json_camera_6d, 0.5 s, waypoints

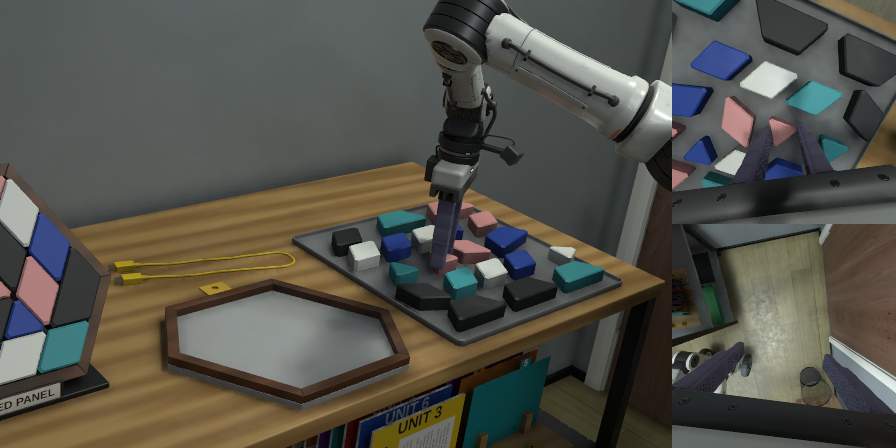R 909 -190 1880, -11 91 40, 92 -5 39, 128. L 170 50 1604, -11 91 39, -34 34 -88, 40. Base. Camera 692, 11 -91 -39
{"right": {"position": [0.909, -0.190, 1.880], "rotation": [-0.373, -0.407, 0.834, 0.921, -0.053, 0.386], "gripper": 0.128}, "left": {"position": [0.170, 0.050, 1.604], "rotation": [0.936, 0.229, -0.268, -0.335, 0.337, -0.880], "gripper": 0.040}, "base": [0.000, 0.000, 0.000]}

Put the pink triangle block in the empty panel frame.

{"right": {"position": [0.909, -0.190, 1.880], "rotation": [-0.373, -0.407, 0.834, 0.921, -0.053, 0.386], "gripper": 0.128}, "left": {"position": [0.166, 0.020, 1.585], "rotation": [0.951, 0.213, -0.225, -0.289, 0.349, -0.891], "gripper": 0.030}, "base": [0.000, 0.000, 0.000]}
